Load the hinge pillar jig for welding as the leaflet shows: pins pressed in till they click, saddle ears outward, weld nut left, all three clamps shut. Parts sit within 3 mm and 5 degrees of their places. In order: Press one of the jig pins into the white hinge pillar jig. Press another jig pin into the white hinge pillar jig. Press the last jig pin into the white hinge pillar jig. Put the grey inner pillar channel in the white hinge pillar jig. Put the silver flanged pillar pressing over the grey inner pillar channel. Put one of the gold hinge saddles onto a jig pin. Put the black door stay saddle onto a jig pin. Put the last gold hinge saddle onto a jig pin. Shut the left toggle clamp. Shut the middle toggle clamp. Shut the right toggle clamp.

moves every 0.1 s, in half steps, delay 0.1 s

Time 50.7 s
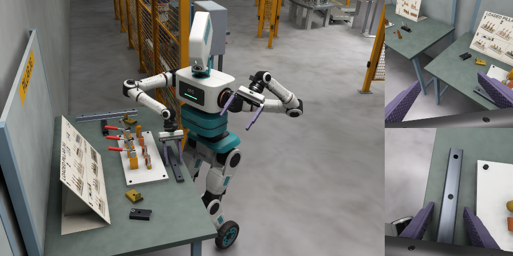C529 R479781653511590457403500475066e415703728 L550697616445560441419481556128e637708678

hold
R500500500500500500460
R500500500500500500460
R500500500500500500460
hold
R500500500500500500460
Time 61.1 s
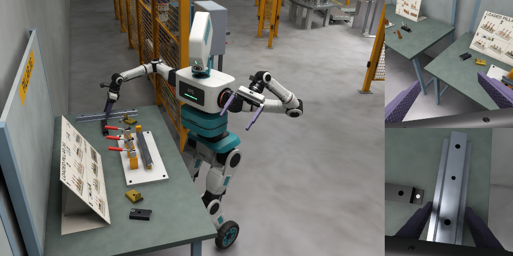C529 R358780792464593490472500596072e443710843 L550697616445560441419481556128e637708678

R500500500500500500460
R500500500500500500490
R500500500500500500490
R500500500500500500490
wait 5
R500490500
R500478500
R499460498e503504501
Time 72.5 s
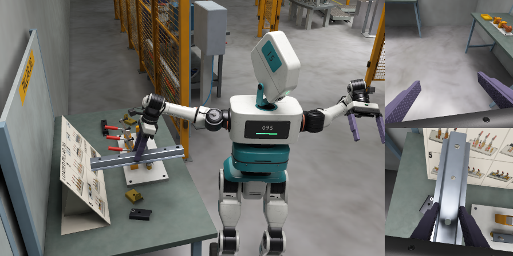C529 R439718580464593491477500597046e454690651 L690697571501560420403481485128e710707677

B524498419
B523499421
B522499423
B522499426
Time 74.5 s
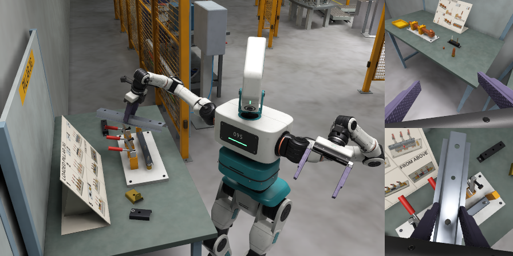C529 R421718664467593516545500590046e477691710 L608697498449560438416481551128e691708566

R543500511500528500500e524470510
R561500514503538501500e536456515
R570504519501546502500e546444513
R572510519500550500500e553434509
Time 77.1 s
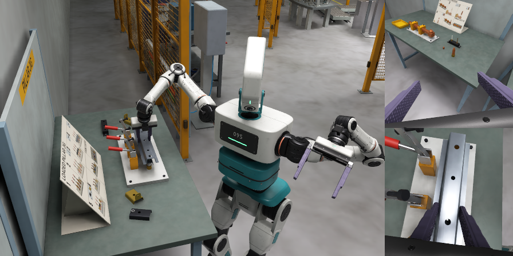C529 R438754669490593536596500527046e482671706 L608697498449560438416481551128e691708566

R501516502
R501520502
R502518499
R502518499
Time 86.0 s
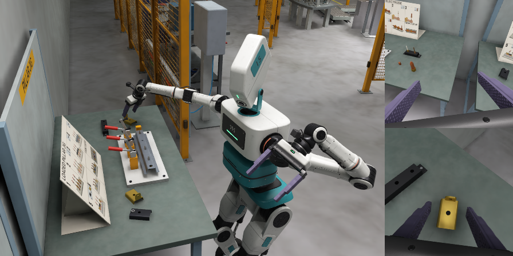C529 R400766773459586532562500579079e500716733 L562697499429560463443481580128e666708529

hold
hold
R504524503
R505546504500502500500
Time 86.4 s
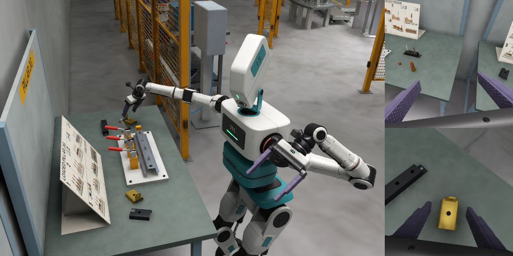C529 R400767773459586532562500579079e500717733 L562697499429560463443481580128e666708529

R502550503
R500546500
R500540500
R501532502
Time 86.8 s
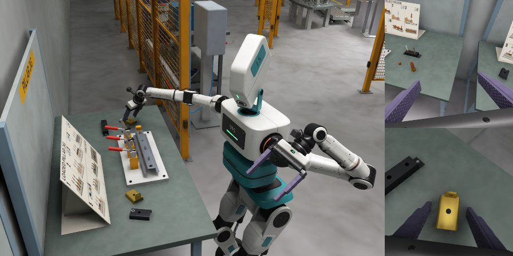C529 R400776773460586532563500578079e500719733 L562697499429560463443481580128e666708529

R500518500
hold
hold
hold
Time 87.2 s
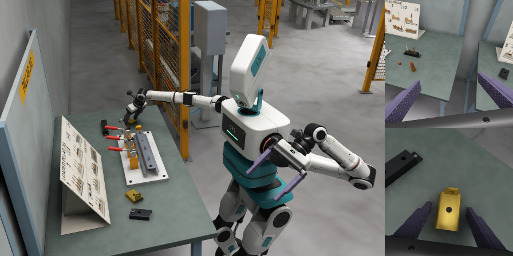C529 R400781773460586532563500578079e500721732 L562697499429560463443481580128e666708529

R500498500502500499460
R500498500502498499460
R500500500500498500460
hold
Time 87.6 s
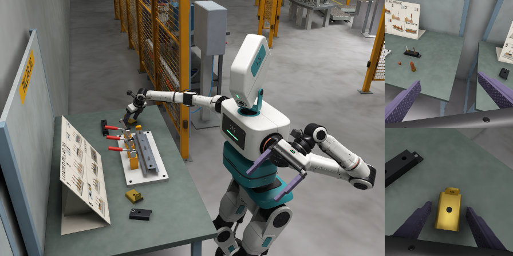C529 R401781773460586533562499579075e500721732 L562697499429560463443481580128e666708529

R500500500500500500460
R500498500500500500490
R500498500500500500490
R500498500500500500490
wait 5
R500474496500502500500
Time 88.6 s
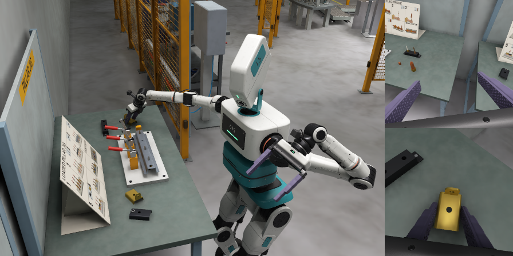C529 R401781773460586532562499579053e500721732 L562697499429560463443481580128e666708529

R502448487500504500500
R513430470500516500500
R523424451500530500500
R531430437500538500500
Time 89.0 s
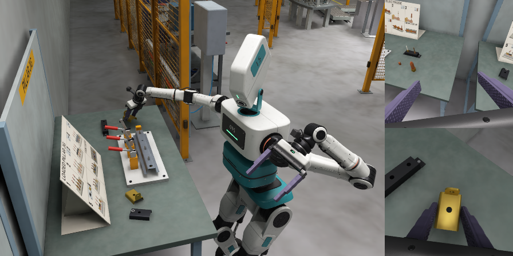C529 R402771770462586534566500575053e501717734 L562697499429560463443481580128e666708529

R535440428500540500500
R537452422500538500500
R536458416499534498500
R536466412499528498500
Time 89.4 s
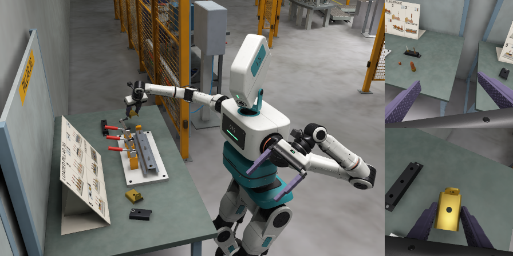C529 R409758755472585544585500553053e501715734 L562697499429560463443481580128e666708529

R534470408499522498500
R533476406500518500500e475502480
R531482407500516500500e477488483
R529488413499510498500e477486483
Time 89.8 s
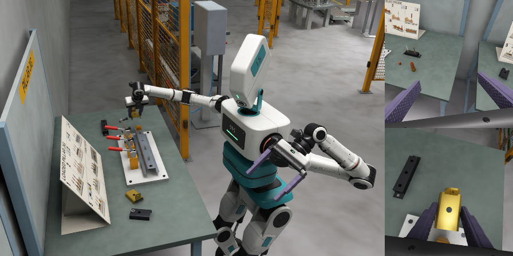C529 R417751735481585548593500537053e496717730 L562697499429560463443481580128e666708529

R525492417499506498500e483474489
R523498418499506498500e484462491
R527506412497506499500e479456487
R524518420497506499500e480466484
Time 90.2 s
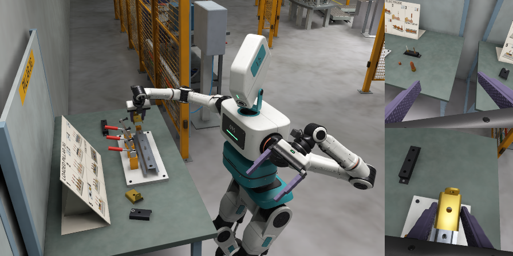C529 R423749718484585550595500531053e492711727 L562697499429560463443481580128e666708529

R518530449e486486487
R509532475
hold
hold
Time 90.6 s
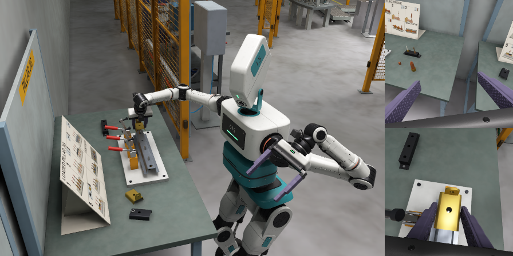C529 R427755706486586550596500528053e489708725 L562697499429560463443481580128e666708529

hold
R500506500502500499500
R501514502
R501518502
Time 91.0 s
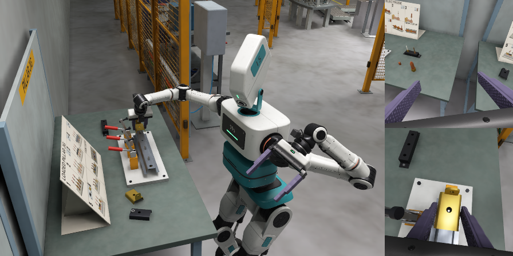C529 R427756705486586550596499529053e489708724 L562697499429560463443481580128e666708529

R501518502
R500520500
R500522500
R500524500
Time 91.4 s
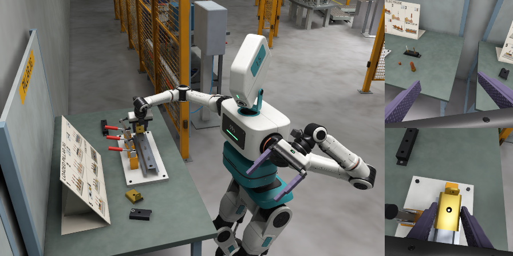C529 R427761706486586550596499529053e490709725 L562697499429560463443481580128e666708529

R500524500
R500522500
R500520500
R500512500
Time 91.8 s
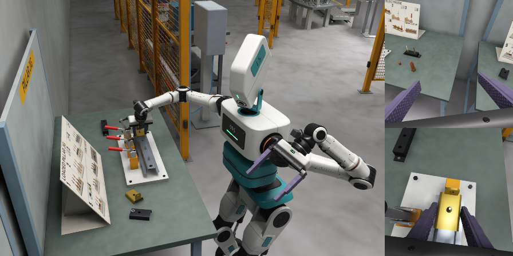C529 R427765706486586550596499529053e490710725 L562697499429560463443481580128e666708529

hold
hold
R500506500500500500511
R501504502
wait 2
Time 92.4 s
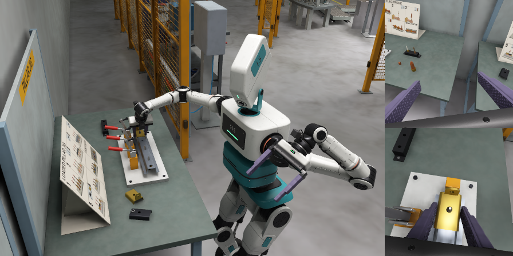C529 R427766706485585550596500528053e490711725 L562697499429560463443481580128e666708529

hold
hold
hold
hold
R501472497
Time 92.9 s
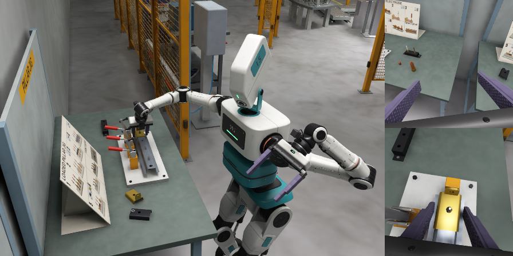C529 R427767706486585550596499528064e490711725 L562697499429560463443481580128e666708529

R501444493500498500500
R504432475500494500500
R510432460500490500500e488472491
R516442443500486500503e485454485 Le499500498
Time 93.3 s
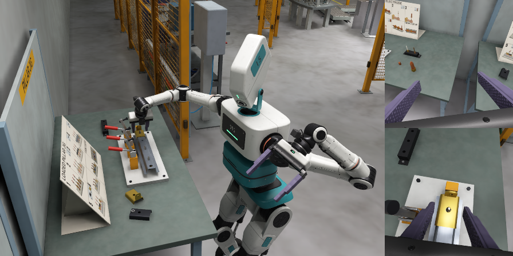C529 R428755702484585549595499532064e489707724 L562697499429560463443481580128e666708529

R525460422500482500500e481452478 Le500500500
R530478406500480500500e476462470
R532490397500478500500e472468461
R531496396499476498505e469476456
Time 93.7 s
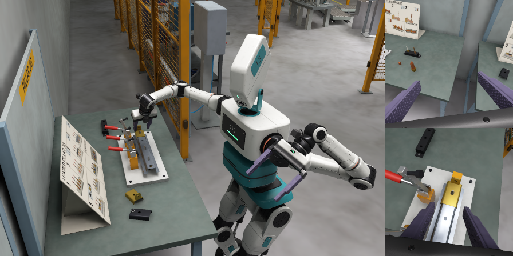C529 R433747687477585547590500543064e485700720 L562697499429560463443481580128e666708529

R531496396499476498500e469468448
R531498396499476498500e471454439
R530496394499476498500e475444434
R530498392499476498500e478438428
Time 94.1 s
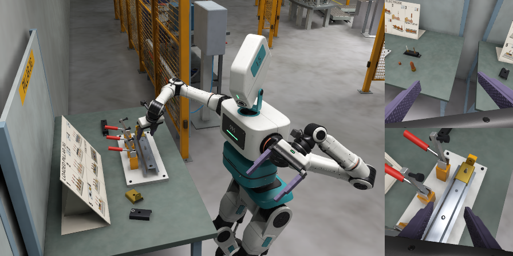C529 R440747664469585543581500559069e479692708 L562698499429560463443481580128e665708529

R526502394497476499500e485438424
R522506394497476499503e488452420
R518510392499476498500e485476415
R513516392500476500505e485492415
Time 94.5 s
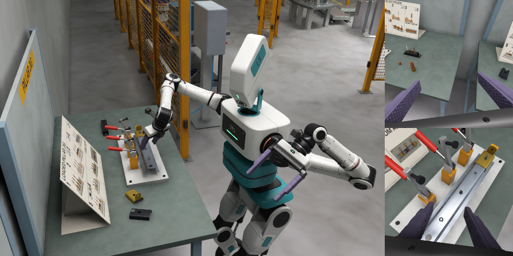C529 R447747638462585536567499574069e474678686 L562697499429560463443481580128e665708529

R509520392498476501500e488502415
R504524392497476499500e491510418
R500528393497476499500e496514418
R497532392498476501500
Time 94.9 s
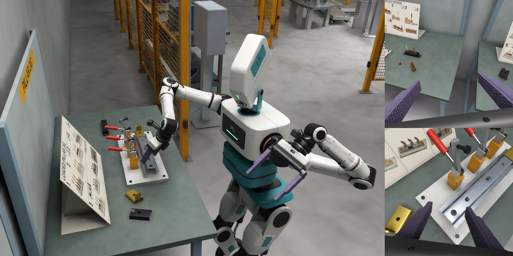C529 R449751617457585529555499584074e473679671 L562697499429560463443481580128e665708529

R494532394498476501500
R492534395497476499503
R489536394497476499500
R489536394498476501505
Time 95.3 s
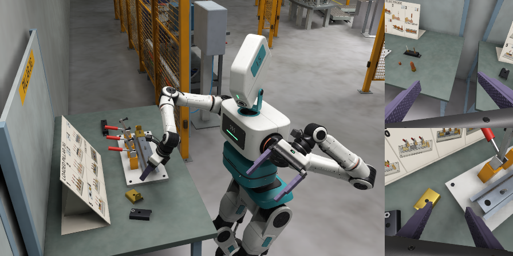C529 R449758594453586521539499592074e474684653 L562697499429560463443481580128e665708529

R492536395498476501500
R490534396498476501500
R490534396498476501500
R492532406498478501500
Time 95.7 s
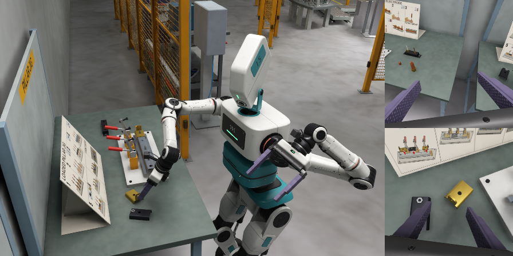C529 R447767568450586512521499598079e481694631 L562697499429560463443481580128e665708529

R493524429497484502500
R494514456497490502500
hold
R496502497
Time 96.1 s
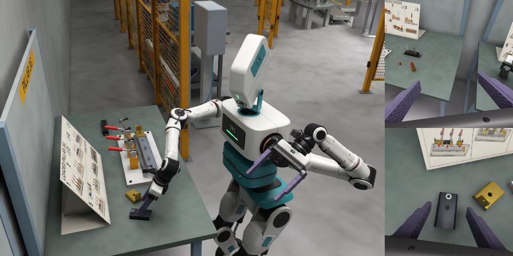C529 R446772554449586506511500599079e486698624 L562697499429560463443481580128e665708529

R498500501
hold
hold
R497514502
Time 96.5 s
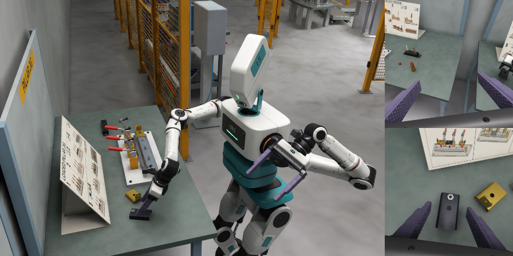C529 R446772554449586505510500599079e486698624 L562697499429560463443481580128e665708529

R494528501
R497532502
R498528501
R500524500
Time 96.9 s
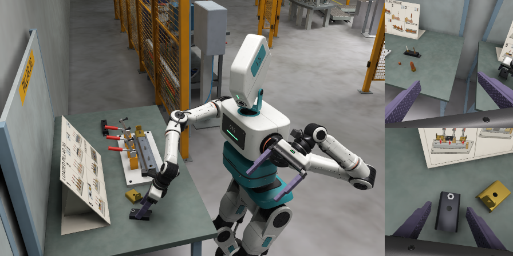C529 R445777554449586505510500599079e486702624 L562697499429560463443481580128e665708529

R500520500
R500512500
hold
hold
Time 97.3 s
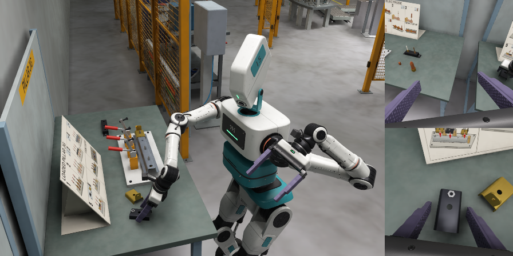C529 R445781554449586505510500599079e486703623 L562697499429560463443481580128e665708529

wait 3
R501500502
hold
R500500500
hold
hold
R502500499500500500460
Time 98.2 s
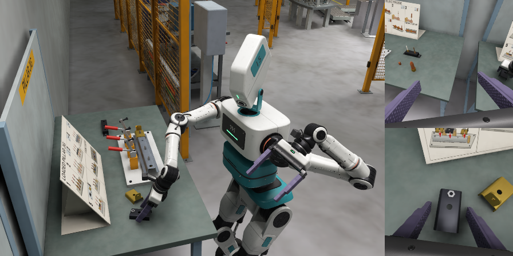C529 R446781554449586505510500599079e486703623 L562697499429560463443481580128e665708529

R500500500500500500460
R500500500500500500460
hold
R500500500500500500460
R500500500500500500460
R500500500500500500490
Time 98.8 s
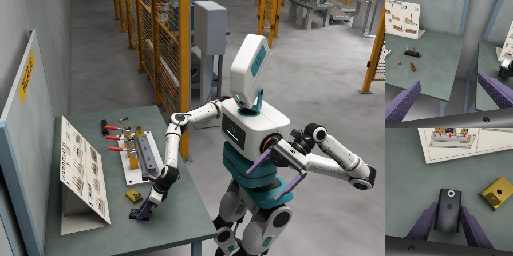C529 R446781554449586505510500599053e486703623 L562697499429560463443481580128e665708529

R500500500500500500490
R500500500500500500490
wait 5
R505474504500496500500
R510446510500492500500
R517430534500482500500
R523428558500470500500
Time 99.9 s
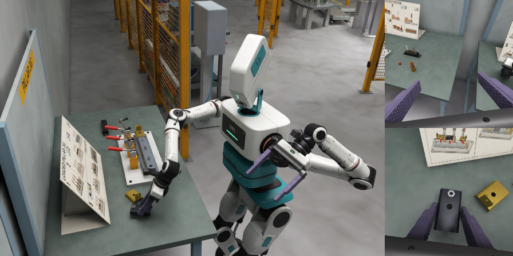C529 R448771558448586501503500600053e481696630 L562698499429560463443481580128e665708529

R525432578500462500500e457428616
R526440584502458499500
R523450590503456498500
R517456593503454498500
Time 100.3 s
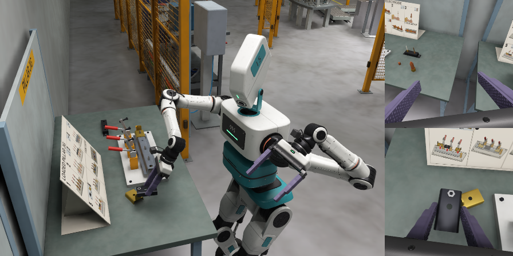C529 R452759573449585487476501597053e474685650 L562697499429560463443481580128e665708529

R509462595501452497500
R504468598502450499500
R498474599500448500500
R493480600500448500500e546522662
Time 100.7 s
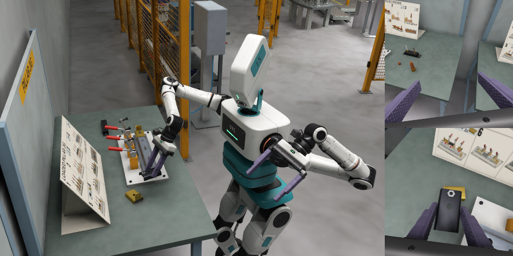C529 R454751594458586470442500581053e473681684 L562697499429560463443481580128e665708529

R485486602502446499500e560530645
R481492602502446499500e565544626
R478496601500448500500e567546605
R477498602500448500500
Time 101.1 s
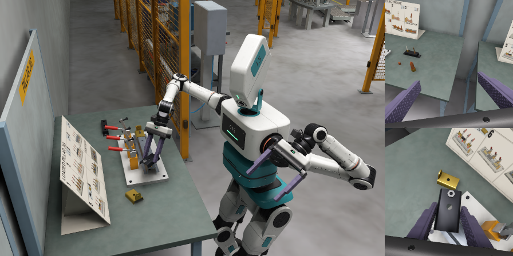C529 R451749617474586456414501552053e485689716 L562697499429560463443481580128e665708529

R477498602501448502500
R477498602501446502500
R477498602503446501500
R477500604503446501500
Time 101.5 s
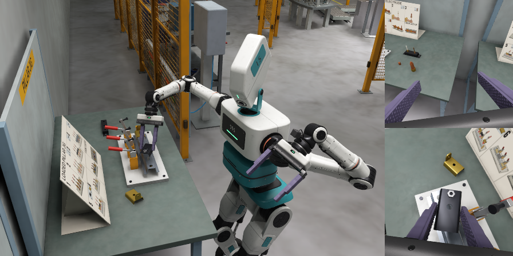C529 R445748639493585448401501514053e497697731 L562697499429560463443481580128e666708529

R477508604503448501500
R477516599500452500500
R484530570502464499500
R492538539503480501500
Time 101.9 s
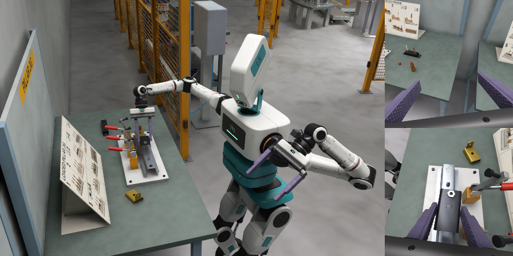C529 R440752662513585449403501475053e497699732 L562697499429560463443481580128e666708529

R497526515
R500510504503498501500
hold
hold
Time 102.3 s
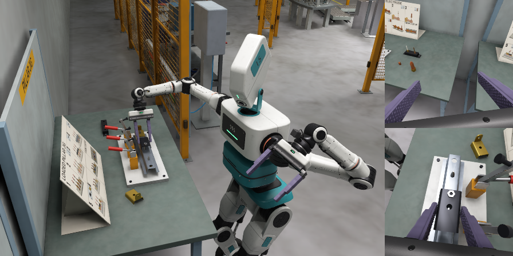C529 R439755664515586451404500472053e497700731 L562697499429560463443481580128e666708529

R500504500
R498512501497498499500
R498516501
R500518500500500500500
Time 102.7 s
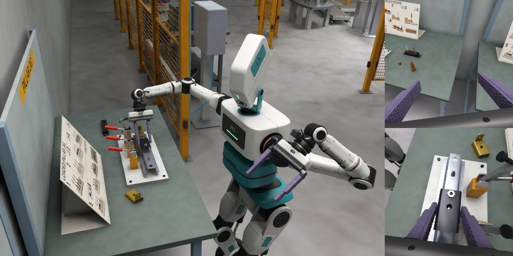C529 R439757664516585450404501471053e496700731 L562697499429560463443481580128e666708529

R500520500
R501524502
R501524502e502496499
R500524500
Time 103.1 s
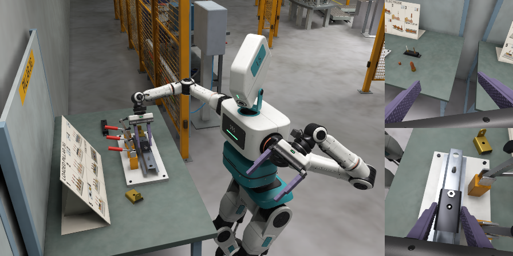C529 R439762664515586451404501471053e496701731 L562697499429560463443481580128e666708529

R499522498
R500520500
R500512500
hold
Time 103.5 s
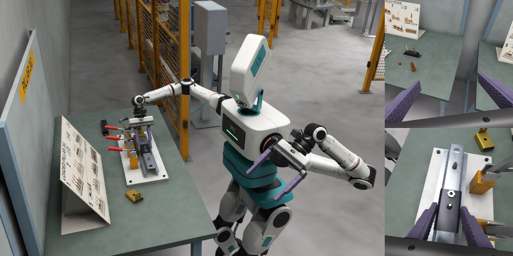C529 R439766664515586450404500471053e496701731 L562697499429560463443481580128e665708529

hold
R501506502500500500512
R501504502
hold
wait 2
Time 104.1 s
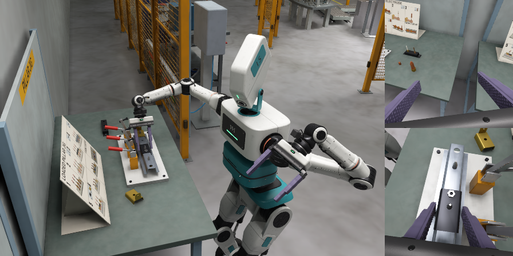C529 R439767664515586450404500471065e496701731 L562697499429560463443481580128e665708529

hold
hold
hold
R503474496
R509448488500498500500
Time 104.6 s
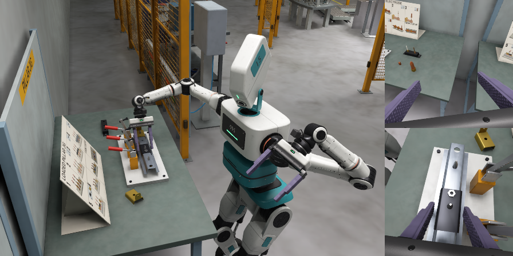C529 R440764664515585450404500471065e496701731 L562697499429560463443481580128e665708529

R527442462500494500500
R545450436500490500503
R555462422500488500500
R558472415500488500505
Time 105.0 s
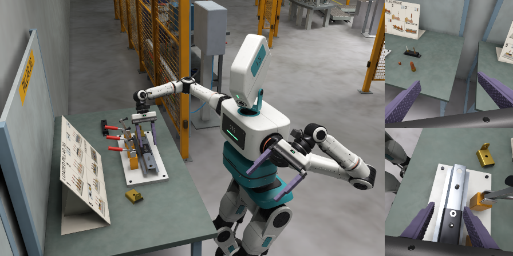C529 R448754652518586452406500465065e496699731 L562697499429560463443481580128e665708529

R556480412500488500500
R552486407499488498500e468478467
R540492403499486498500
R524498400500486500505
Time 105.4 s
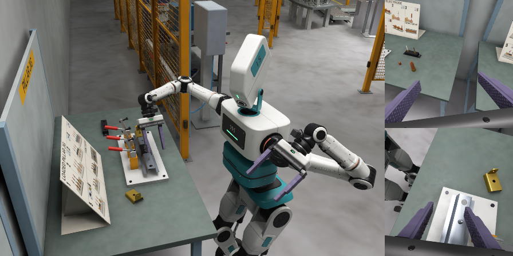C529 R459750634522586454409500458070e491696726 L562697499429560463443481580128e665708529

R506508399499486498500
R486516400497486499500
R467526407498486501500
R452532413498488501503
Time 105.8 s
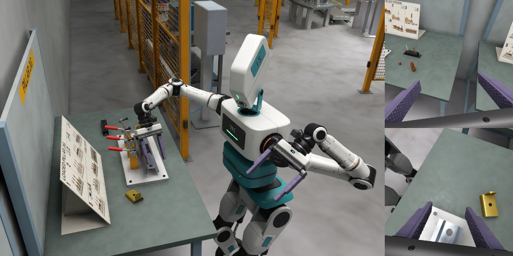C529 R458754610528586457416501447075e476693704 L562697499429560463443481580128e665708529

R442536420498488501500e461510396
R434538427498490501500
R430538431499490503500
R434536434499490503500
